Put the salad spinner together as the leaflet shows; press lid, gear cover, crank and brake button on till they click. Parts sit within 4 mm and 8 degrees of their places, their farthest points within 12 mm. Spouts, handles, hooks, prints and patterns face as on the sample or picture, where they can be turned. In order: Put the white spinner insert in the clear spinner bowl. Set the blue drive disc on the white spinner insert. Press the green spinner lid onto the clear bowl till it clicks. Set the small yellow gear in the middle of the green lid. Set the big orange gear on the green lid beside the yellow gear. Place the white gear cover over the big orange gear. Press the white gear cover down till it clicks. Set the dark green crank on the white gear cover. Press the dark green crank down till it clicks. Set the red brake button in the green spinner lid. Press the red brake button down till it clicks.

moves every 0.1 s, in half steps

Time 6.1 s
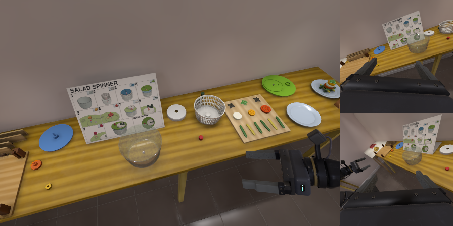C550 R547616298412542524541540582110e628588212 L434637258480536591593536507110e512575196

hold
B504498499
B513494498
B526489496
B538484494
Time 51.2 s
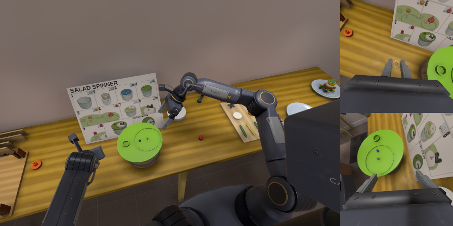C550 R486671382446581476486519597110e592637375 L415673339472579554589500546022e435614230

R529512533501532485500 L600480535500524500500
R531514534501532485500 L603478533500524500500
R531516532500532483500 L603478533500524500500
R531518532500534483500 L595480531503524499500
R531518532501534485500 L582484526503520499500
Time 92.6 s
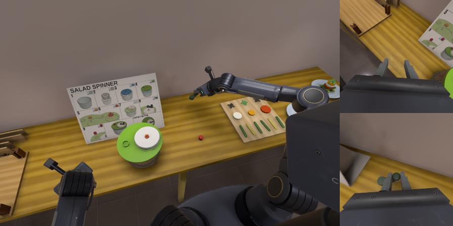C550 R532674434456570556578499563022e625621363 L403665311447576537557500582045e438632212

R448476417497518501500e460448486
R450478417498518499500e455456491
R449476415500520500500e450462491
R449476415499520502500
R450476413499518502500
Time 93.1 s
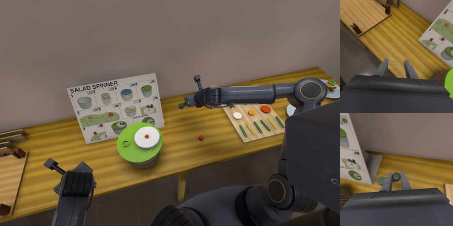C550 R518668411466570563588500548022e612609360 L403665311447576537557500582045e438633212

R451476415500518500500
R448476412500518500500
R448476412500518500500
R450476413498518499500
R452476413500518500500e413490487
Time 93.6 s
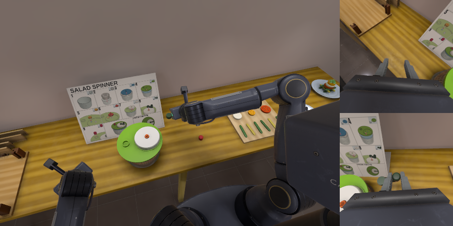C550 R503662388477570567594499533022e593602357 L403665311447576537557500582045e438633212

R452476413500518500500e412494484
R455478421500518500500
R462480432500514500500
R473486450500510500500
R485492469499506502500
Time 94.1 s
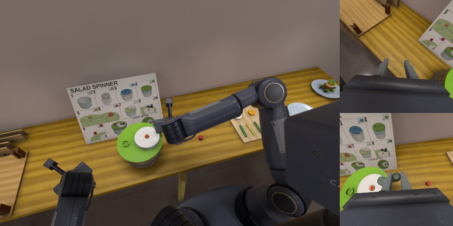C550 R492657369487570570598499519022e573600352 L403665311447576537557500582045e438632212

R494496485
hold
R503498499500500500500
hold
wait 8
R495500496
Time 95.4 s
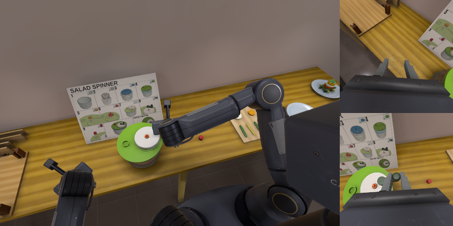C550 R491656367488570570598500518022e571600351 L403665311447576537557500582045e438632212

R484502492
R467504486500502500500
R455508482
R464518483502502501500
R481526489
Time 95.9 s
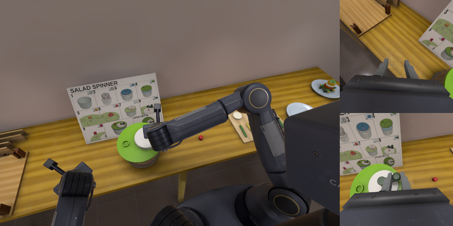C550 R482659364489570570599499516022e561603349 L403665311447576537557500582045e438632212

R493526495
R501522498
R503518499
R503516499
hold
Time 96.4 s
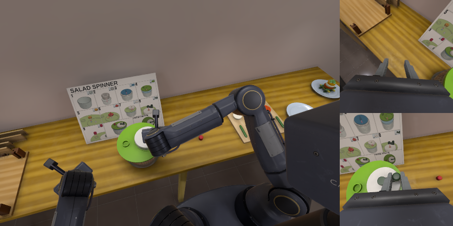C550 R481665364489570571599500516022e559605349 L403665311447576537557500582045e438632212

hold
hold
R503500499500500500510
hold
hold
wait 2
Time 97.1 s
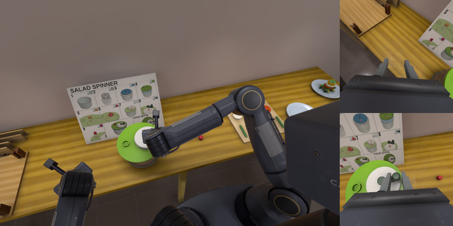C550 R481666364489570570599500516032e558606349 L403665311447576537557500582045e438632212

R503498499
R503496499
R503488499
R503478499
R503472497
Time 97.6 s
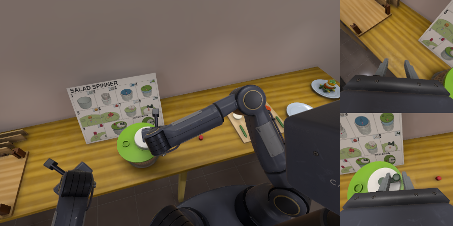C550 R481663364489570570599500516032e559605349 L403665311447576537557500582045e438632212

R503474497e503498499
R503482499
hold
hold
hold
R495500496500500500468
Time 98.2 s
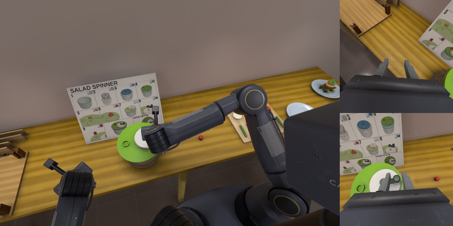C550 R481660364489570570599500516032e560604349 L403665311447576537557500582045e438632212

R483500494
R465500490
R451504487
R458520487
R474534491
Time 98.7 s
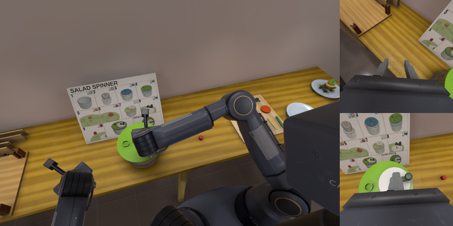C550 R471662361489570570599499516000e551608346 L403665311447576537557500582045e438632212

R489530496
R498520499
R503510499499500502500
hold
hold
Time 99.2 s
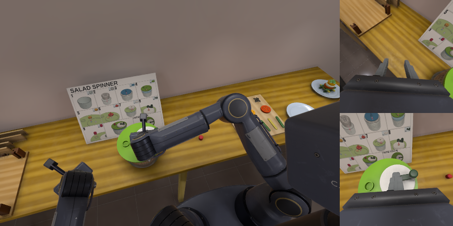C550 R469667361488570571599500516000e548610346 L403665311447576537557500582045e438632212

R503516499
R504526501
R504538501
R505546504
R506548502
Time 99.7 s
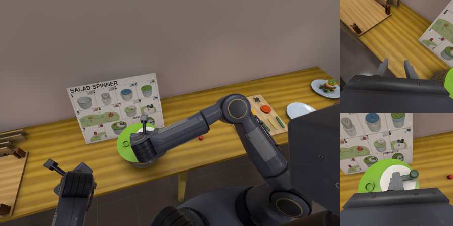C550 R469667361487568573599502516000e548610346 L404665310447576537557500582045e438632212

hold
R504538501
R504528501
R506514502
R506504500
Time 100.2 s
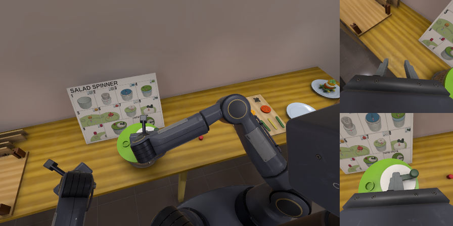C550 R469667361488568572599501516000e548610345 L403665311447576537557500582045e438633212

R506502502
hold
hold
hold
R503490499498500499540
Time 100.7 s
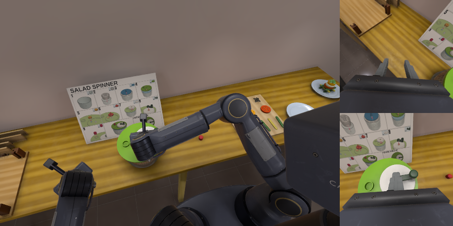C550 R469667361488570571599500516000e548610345 L403665311447576537557500582045e438632212

R506476500498500499540
R519458507500496500540
R536448517500490500540
R562460530498488499535e576474532
R583480541496486499500
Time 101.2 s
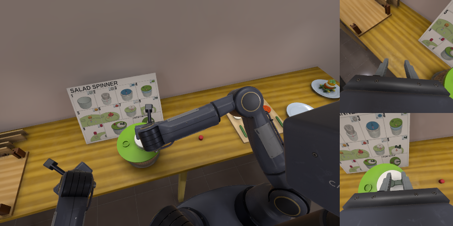C550 R476657365485571569598500522035e559604349 L403665311447576537557500582045e438632212

R593496543496486499500
R595504537496486499500
R597514531496484499500
R598524528496484499500e614494514
R597536521496484499500e609500508
